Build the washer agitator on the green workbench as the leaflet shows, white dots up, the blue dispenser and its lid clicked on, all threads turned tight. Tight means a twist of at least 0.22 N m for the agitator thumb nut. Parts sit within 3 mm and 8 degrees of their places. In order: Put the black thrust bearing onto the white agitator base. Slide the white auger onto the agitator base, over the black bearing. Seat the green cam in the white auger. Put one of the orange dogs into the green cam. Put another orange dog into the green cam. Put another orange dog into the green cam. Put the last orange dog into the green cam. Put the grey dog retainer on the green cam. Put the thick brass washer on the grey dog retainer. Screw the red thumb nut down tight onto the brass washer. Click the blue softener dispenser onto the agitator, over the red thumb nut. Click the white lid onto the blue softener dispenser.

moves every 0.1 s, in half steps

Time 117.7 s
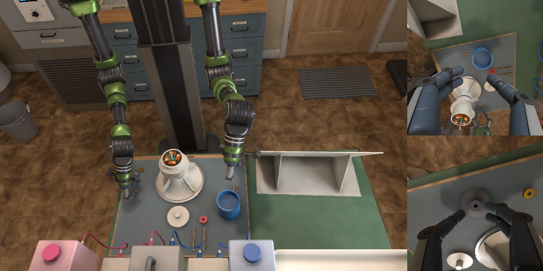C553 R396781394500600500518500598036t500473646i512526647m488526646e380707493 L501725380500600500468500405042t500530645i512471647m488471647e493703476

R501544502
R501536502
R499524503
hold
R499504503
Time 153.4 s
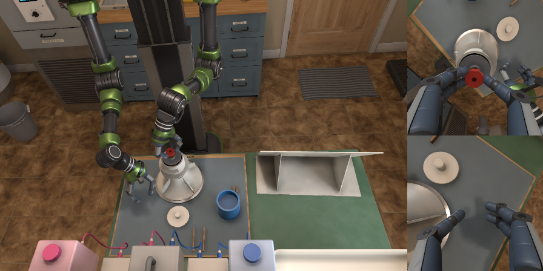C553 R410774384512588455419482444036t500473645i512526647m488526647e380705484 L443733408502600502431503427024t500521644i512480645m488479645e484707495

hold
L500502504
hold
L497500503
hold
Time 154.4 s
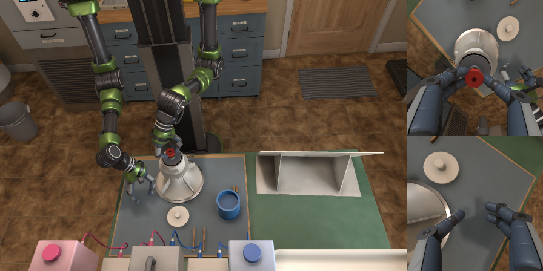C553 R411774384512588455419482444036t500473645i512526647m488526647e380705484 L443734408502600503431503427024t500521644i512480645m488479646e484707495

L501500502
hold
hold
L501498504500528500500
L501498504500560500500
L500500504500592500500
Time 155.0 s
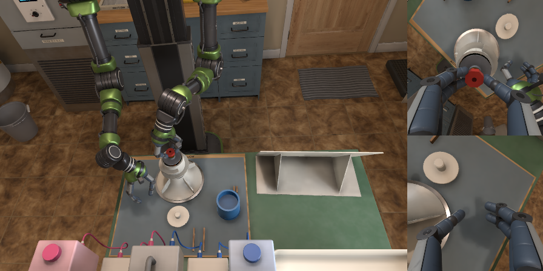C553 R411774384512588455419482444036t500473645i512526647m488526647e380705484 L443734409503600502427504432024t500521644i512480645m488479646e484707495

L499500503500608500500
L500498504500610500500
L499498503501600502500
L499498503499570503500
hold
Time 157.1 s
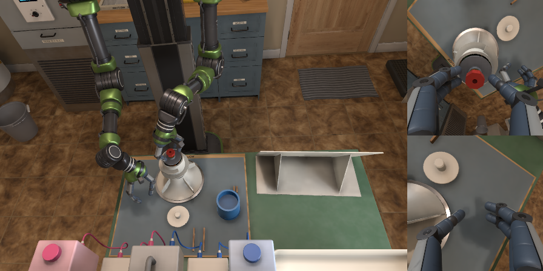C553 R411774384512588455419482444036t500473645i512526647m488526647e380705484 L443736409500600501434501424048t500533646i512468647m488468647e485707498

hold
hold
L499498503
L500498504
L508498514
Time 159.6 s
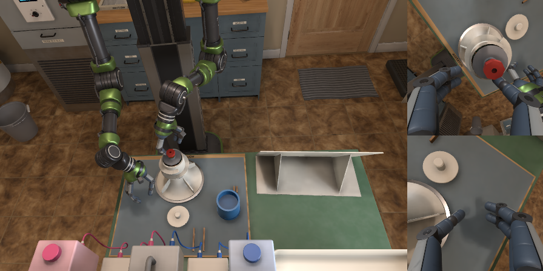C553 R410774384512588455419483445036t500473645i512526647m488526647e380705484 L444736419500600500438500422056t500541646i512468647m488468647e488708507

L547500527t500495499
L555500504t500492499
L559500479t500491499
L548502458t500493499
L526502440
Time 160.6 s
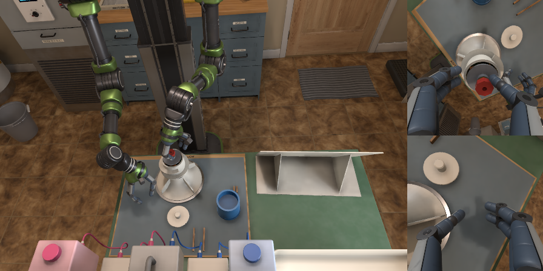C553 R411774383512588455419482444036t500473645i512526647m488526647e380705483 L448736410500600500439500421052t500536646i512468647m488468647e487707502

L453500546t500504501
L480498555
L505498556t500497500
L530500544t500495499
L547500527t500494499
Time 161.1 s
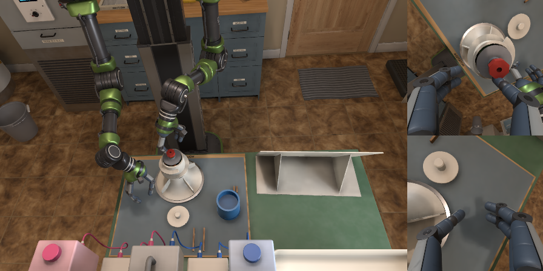C553 R410774384512588455419483445036t500473645i512526647m488526647e380705484 L445736420500600500438500422055t500540646i512468647m488468647e489707508

L555500504t500493499
L559500479t500492499
L545500457t500495499
L525502443
L495502444t500504501
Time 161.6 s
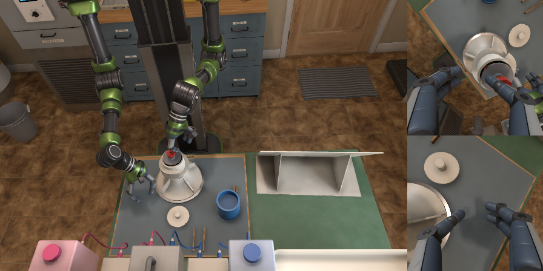C553 R411773384512588455419482444036t500473645i512526647m488526647e380705483 L453736417500600500438500422042t500526644i512468647m488468647e489707509

L472500451t500507501
L451500472t500509502
L441498493t500511502
L449498507t500510502
Lt500506501
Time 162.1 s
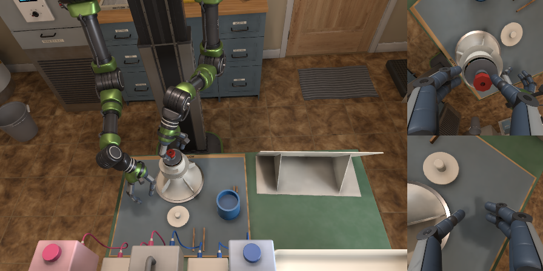C553 R411774383512588455419482444036t500473645i512526647m488526647e380705484 L447736411500600500439500421052t500537646i512468647m488468647e487707502

hold
Lt500500499
Lt500497499
Lt500496500
Lt500496500
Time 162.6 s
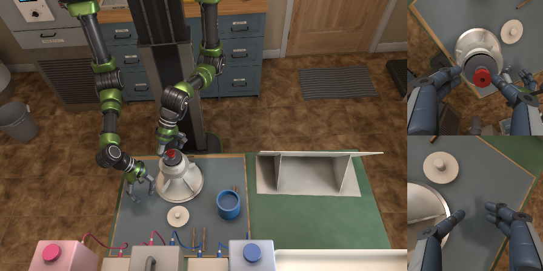C553 R410774384512588455419482444036t500473645i512526647m488526647e380705484 L445736412500600500438500421052t500537646i512468647m488468647e486707502

Lt500496500
L503498501
hold
Lt500496500
Lt500496499
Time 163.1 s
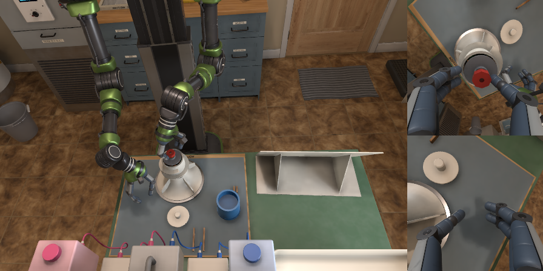C553 R410774384512588455419483444036t500473645i512526647m488526647e380705484 L445736411500600500438500422050t500535646i512468647m488468647e486707501

hold
Lt500496499
Lt500496499
hold
L499498513t500495500
L492498529
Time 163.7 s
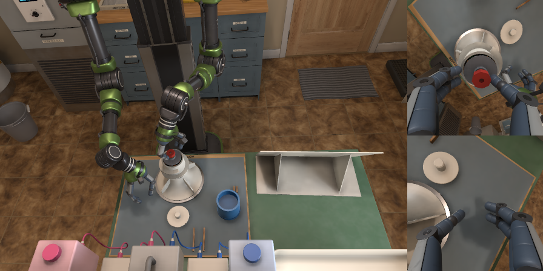C553 R410774383512588455419483444036t500473645i512526647m488526647e380705484 L445736411500600500438500422050t500535645i512468647m488468647e486707501

L492500546
L503500557t500494499
L522500556t500492499
L543500545t500489498
L558500523t500487498
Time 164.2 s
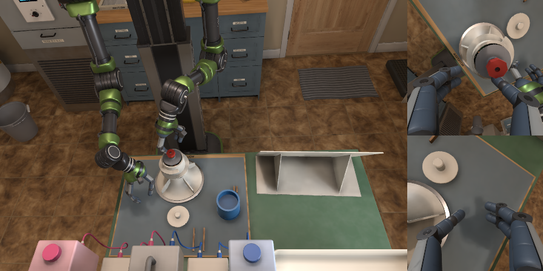C553 R410774384512588455419483445036t500473645i512526647m488526647e380705484 L445736420500600500437500422051t500536646i512468647m488468647e490707509

L562500493t500490498
L550500468
L531500452t500502501
L504498449t500506501
L480498454t500507501
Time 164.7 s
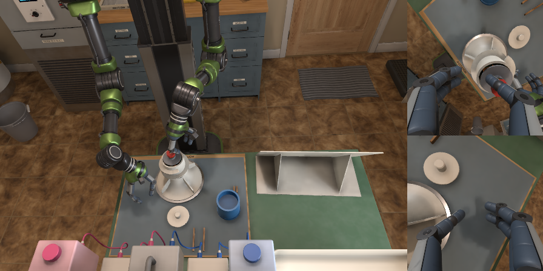C553 R411774383512588455419482444036t500473645i512526647m488526647e380705483 L454736415500600500438500421043t500527645i512468647m488468647e489708507

L461498470
L446498489t500507501
L444498511t500507501
L447498535
L467500553
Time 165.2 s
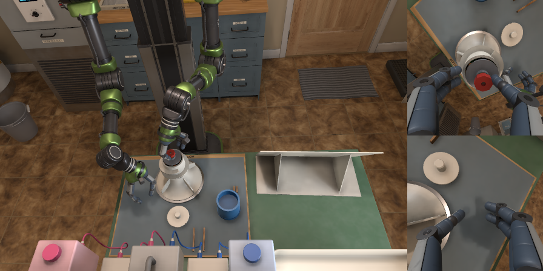C553 R411774383512588455419482444036t500473645i512526647m488526647e380705484 L447736411500600500439500421052t500537646i512468647m488468647e487707502

L492500561t500498500
L508500555t500495500
L515500539t500493500
L512500530t500491500
L503500525t500490499
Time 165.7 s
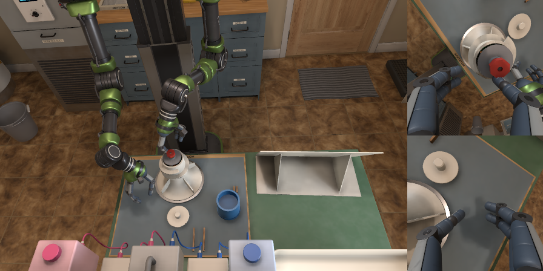C553 R410774384512588455419483445036t500473645i512526647m488526647e380705484 L444736420500600500438500422056t500540646i512468647m488468647e490707509

L488500509t500490499
L472500479t500492499
L472498444t500499500
L491498422t500503500
L506498427
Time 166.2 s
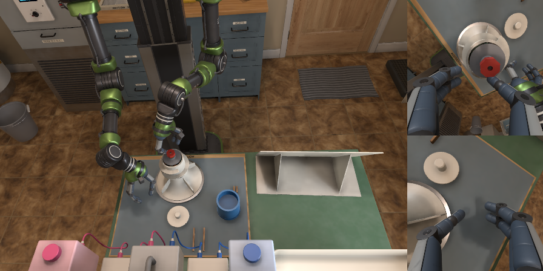C553 R411774384512588455419482444036t500473645i512526647m488526647e380705483 L442736417500600500438500421045t500530645i512468647m488468647e487707503

L514498452t500503500
L509498479
hold
hold
hold
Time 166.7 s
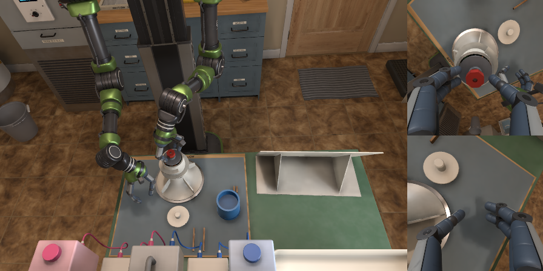C553 R411774384512588455419482444036t500473645i512526647m488526647e380705484 L443736409500600500438500421049t500533645i512468647m488468647e485707499

hold
hold
L498500501
L497500503
hold
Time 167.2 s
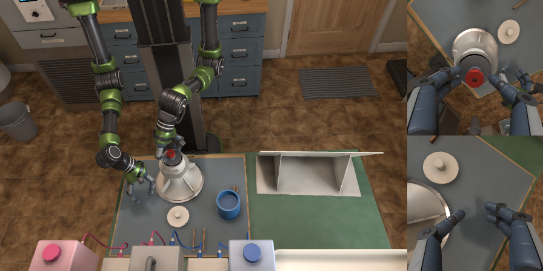C553 R410774383512588455419482444036t500473645i512526647m488526647e380705484 L443736409500600500438500421049t500533645i512468647m488468647e485707499

hold
hold
hold
L500500500t500492500i500509500m500509500
L502502499t500488500i500512500m500512500
Lt500488500i500512500m500513500
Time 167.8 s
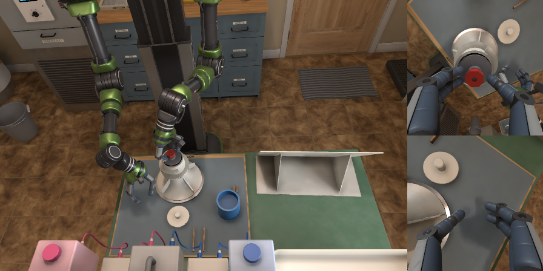C553 R411774384512588455419482444036t500473645i512526647m488526647e380705484 L443736409500600500438500421036t500527645i512474647m488474647e485707499

Lt500494500i500504500m500505500
Lt500493498i500506498m500507498
Lt500482492i500514494m500515494
Lt500472486i500522491m500523490
Lt500472486m500524490
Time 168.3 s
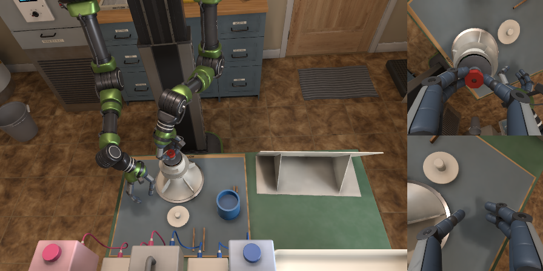C553 R410774384512588455419482444036t500473645i512526647m488526647e380705484 L443737409500600500438500421023t500520644i512481645m488479646e485707499

Lt500472486i500521492m500525490
Lt500475488i500519493m500523491
L501494504t500480492i500515495m500519493
Lt500481492i500514495
hold
Lt500477490i500517494m500521492
Lt500475488i500519493m500523491
Lt500472486i500521492m500525490
hold
L501494504500514500500
L500494504500536500500
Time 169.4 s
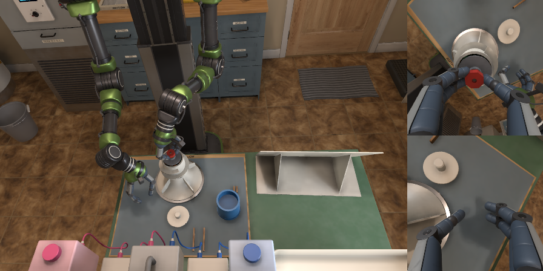C553 R410774383512588455419482444036t500473645i512526647m488526647e380705484 L443737409500600500436500423022t500520644i512482646m488480646e485707499

L500494504500544500500
L500494504499534503500
hold
L501494504
L501494504500504500500
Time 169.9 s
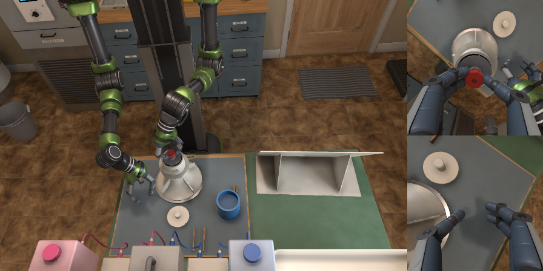C553 R411774383512588455419482444036t500473645i512526647m488526647e380705484 L443737409500600500423500436022t500520644i512482646m488480646e485707498

hold
hold
L501494504500524500500
L501494504500546500500
L501494504500566500500
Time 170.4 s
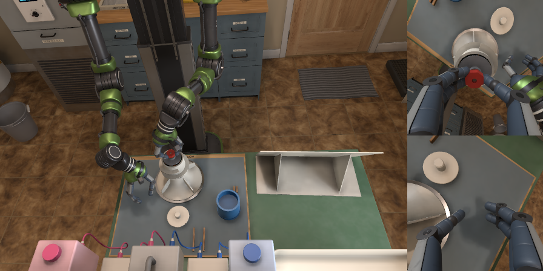C553 R410774383512588455419483444036t500473645i512526647m488526647e380705484 L443737409500600500415500447022t500520644i512482646m488480646e485707496

L501494504500574500500
L501494504501576502500
L501494504501574502500
L501494504501554502500
hold
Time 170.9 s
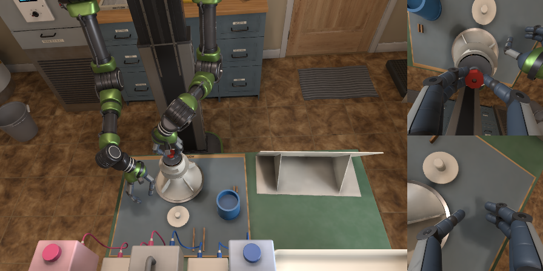C553 R410774383512588455419483444036t500473645i512526647m488526647e380705484 L443737409500600500400500490022t500520644i512482646m488480646e484706490

hold
hold
hold
L502494506500520500500
L502494506500538500500
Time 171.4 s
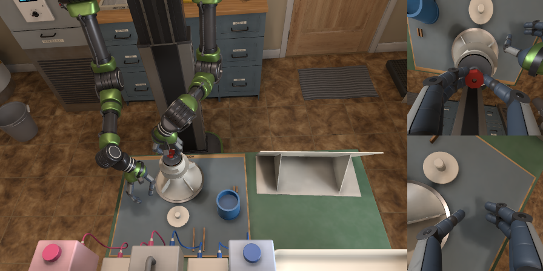C553 R410774383512588455419483444036t500473645i512526647m488526647e380705484 L443737409500600500400500497022t500520644i512482646m488480646e483706489

L502494506500552500500
L502494506500556500500
L504494505501542502500
hold
hold
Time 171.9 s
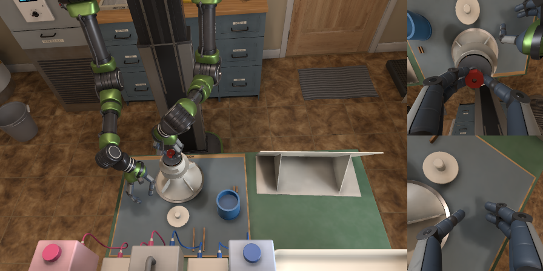C553 R410774383512588455419483444036t500473645i512526647m488526647e380705484 L443737409500600500403500524022t500520644i512482646m488480646e482705485

L503494503500506500500
hold
hold
hold
L501498504500500500500
hold
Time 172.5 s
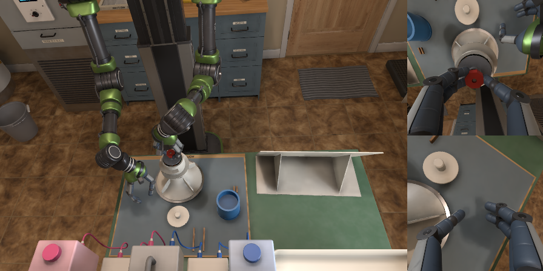C553 R410774383512588455419483444036t500473645i512526647m488526647e380705484 L443737409500600500403500525022t500520644i512482646m488480646e482705484

hold
hold
L501498502500500500500
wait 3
Lt500480491i500515494m500518493
Lt500494498i500505499m500505499
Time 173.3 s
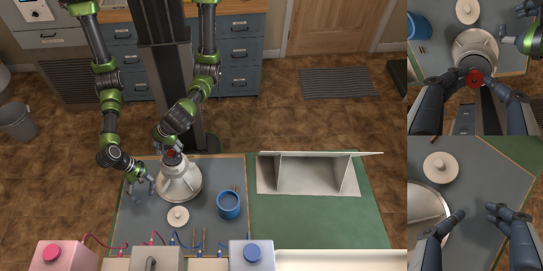C553 R411774384512588455419482444036t500473645i512526647m488526647e380705484 L443737409501600500403501524023t500521644i512482646m488480646e482705485

Lt500501500i500499500m500499500
Lt500502500i500498500m500498500
Lt500503500i500497500m500497500
Lt500504500i500495500m500495500
Lt500506500i500493500m500494500
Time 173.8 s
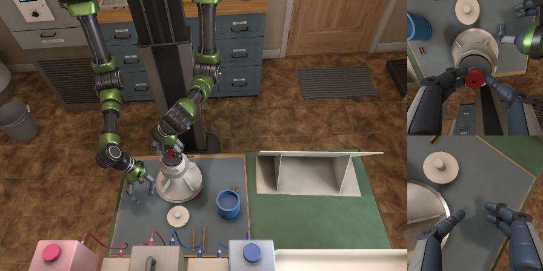C553 R411774384512588455419482444036t500473645i512526647m488526647e380705484 L443737409500600500403500525032t500525645i512477646m488475647e482705484

Lt500504501m500496500
Li500496500
hold
L501496504
L501478504500502500500
L504460505
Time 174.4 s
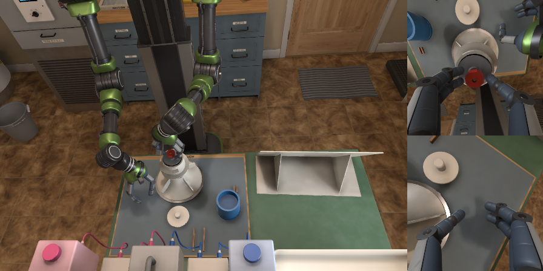C553 R411774384512588455419482444036t500473645i512526647m488526647e380705484 L443736409500600500403500525039t500529646i512472646m488472647e482705484

L503442503
L501440504500502500500
L501454502
hold
hold
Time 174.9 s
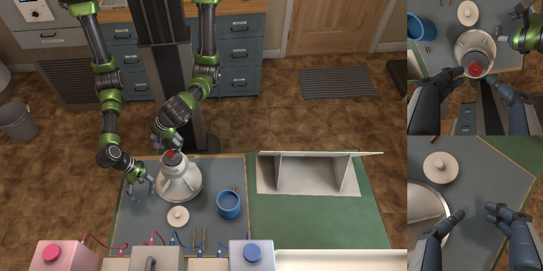C553 R411774384512588455419482444036t500473645i512526647m488526647e380705484 L443727409500600500403500526039t500529646i512472646m488472647e481704481

hold
hold
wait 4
L523500487486496508500t500505500i500495500m500495500
L549502472470490516500t500513500i500487500m500487500
L581508454453484523500t500521500i500479500m500479500
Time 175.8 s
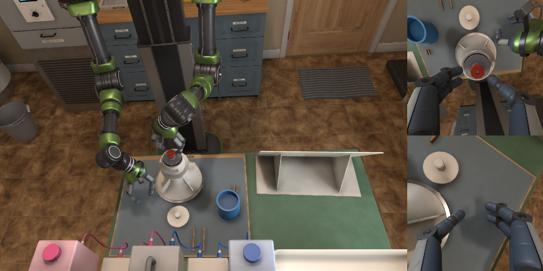C553 R410774383512588455419483444036t500473645i512526647m488526647e380705484 L445726407497600494403499525049t500534646i512468646m488468647e483705483

L604516442445480524500t500525500i500474500m500474500
L618532433440478521500t500522500i500478500m500478500
L622548427439478515500m500486499
L618570429443480507500
L611588431447480501500
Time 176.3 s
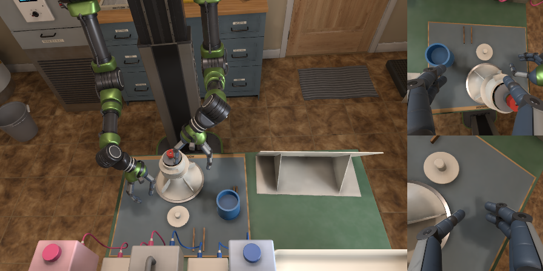C553 R411774384512588455419482444036t500473645i512526647m488526647e380705484 L467733393487589456401492513105t500562646i512440647m488440647e488707498

L603602434453482495500
L598608438455482489500
L592608443459484484500
L584602450464486480500
L571588457471488479500
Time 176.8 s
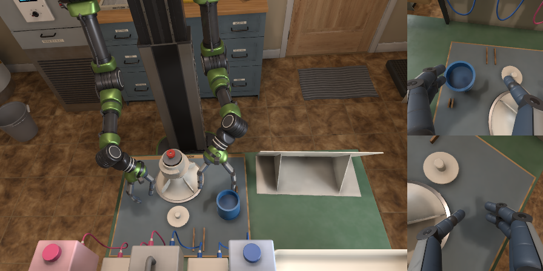C553 R411774384512588455419482444036t500473645i512526647m488526647e380705484 L485752380497574432400499504106t500562646i512440647m488439646e489707502

L557572465478492481500
L536548477486494486500
L519524488
hold
hold
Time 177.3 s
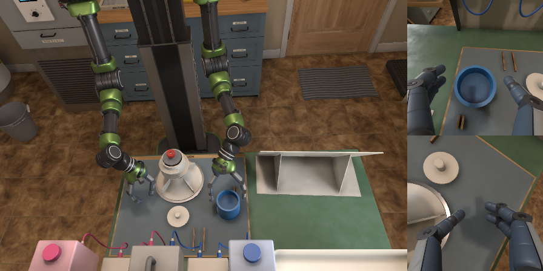C553 R411774383512588455419482444036t500473645i512526647m488526647e380705484 L495763374507564424400509498106t500562646i512440647m488439646e489707499

hold
L498516501
L500534500499500498500
L500548500
L501550502
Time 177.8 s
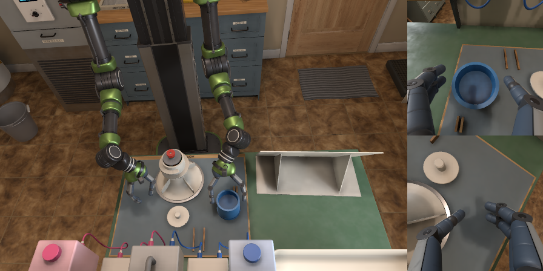C553 R411774384512588455419482444036t500473645i512526647m488526647e380705484 L495768374508564424401510498106t500562646i512440647m488439646e490707498

L499544503
L499536503
L499522503
hold
hold
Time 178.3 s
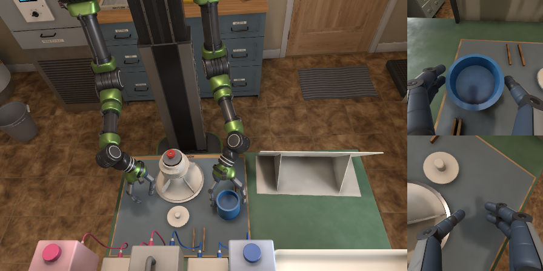C553 R411774384512588455419482444036t500473645i512526647m488526647e380705484 L495774374508564424401510498106t500562646i512440647m488439646e490707496

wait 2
Lt500493500i500508500m500509500
Lt500489500i500512500m500512500
Lt500489500i500512500m500512500
Lt500489500i500511500m500511500
Lt500501500i500501500m500501500
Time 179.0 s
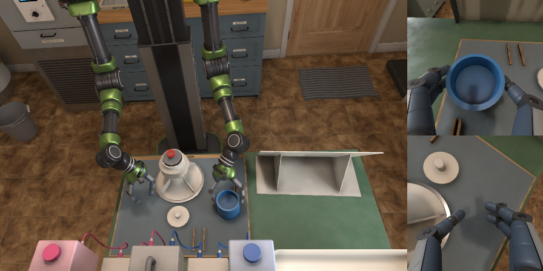C553 R411774384512588455419482444036t500473645i512526647m488526647e380705484 L495774374508564424401510498086t500553646i512450647m488450646e490707496

Lt500492500i500506500m500507500
Lt500481499i500514500m500514500
Lt500473497i500520499m500520499
Lt500475498
Lt500473497i500523498m500523498
Lt500474497
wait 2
L495470504500502500500
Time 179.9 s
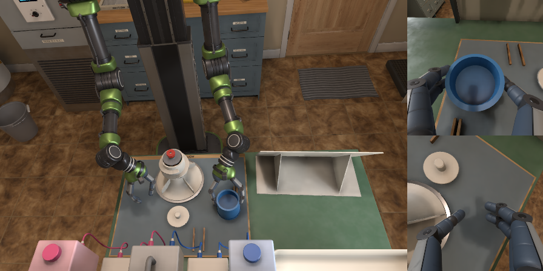C553 R411774384512588455419482444036t500473645i512526647m488526647e380705484 L495774374508564424401510498083t500550645i512451646m488451646e490707496

L487442505
L461414511499510503500
L434398517498518505500
L409386525498526505500
L397378527498532505500
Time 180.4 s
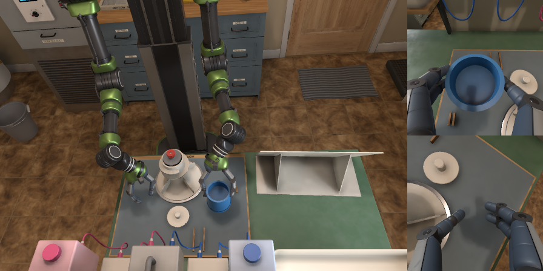C553 R411774384512588455419482444036t500473645i512526647m488526647e380705484 L484756376499564423401508508083t500550645i512451646m488451646e489707502

L389376530500534504500
L389374528499536503500
L387374529501536502500
L387374529500536500500
L391380529501536497500
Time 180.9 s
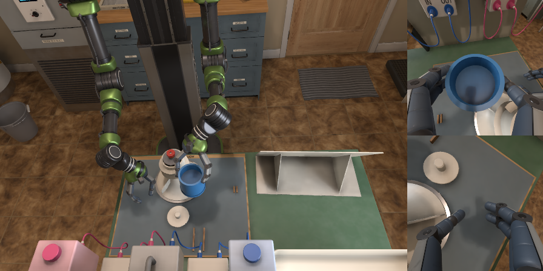C553 R411774384512588455419482444036t500473645i512526647m488526647e380705484 L464734381482564425405507529083t500550645i512451646m488451646e488708504

L397386527500534496500
L411400524499530496500
L426418520499524496500
L451446512499516496500
L475470508
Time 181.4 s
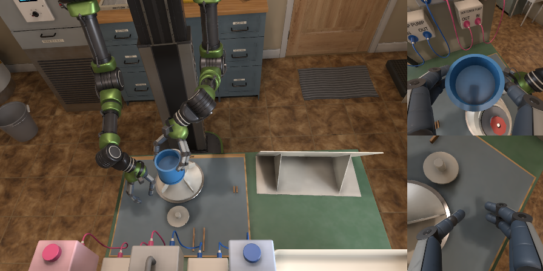C553 R411774384512588455419482444036t500473645i512526647m488526647e380705484 L445715386470565430413510547083t500550645i512451646m488451646e487707497

hold
hold
hold
hold
L498500529
L496502557501500502500
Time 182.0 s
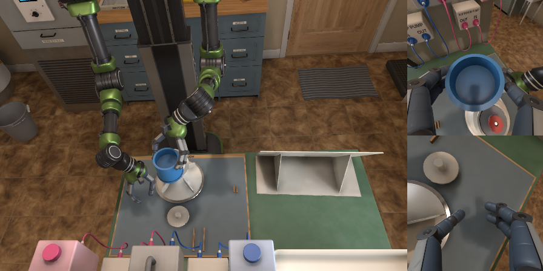C553 R411774383512588455419482444036t500473645i512526647m488526647e380705484 L445714387469565430413510548083t500550645i512451646m488451646e487707497

L493502586
L491502600
L493502597
L492504585
L495512564
